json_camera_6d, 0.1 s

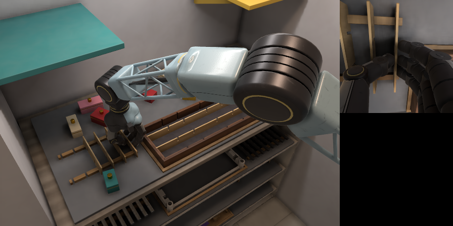R -151 89 1010, 1 61 80, 84 -44 33, 1, tips 0 -15 176, 30 10 178, 0 10 178, -30 11 178. Camera 793, 0 -74 -67
{"arm": {"position": [-0.151, 0.089, 1.010], "rotation": [-0.544, -0.665, 0.511, 0.839, -0.436, 0.325], "gripper": 0.001, "thumb": [0.000, -0.015, 0.176], "index": [0.030, 0.010, 0.178], "middle": [0.000, 0.010, 0.178], "ring": [-0.030, 0.011, 0.178]}}

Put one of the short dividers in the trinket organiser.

{"arm": {"position": [-0.146, 0.085, 0.997], "rotation": [-0.544, -0.665, 0.511, 0.839, -0.437, 0.325], "gripper": 0.000, "thumb": [0.000, 0.004, 0.168], "index": [0.030, 0.000, 0.174], "middle": [0.000, 0.004, 0.175], "ring": [-0.030, 0.002, 0.175]}}
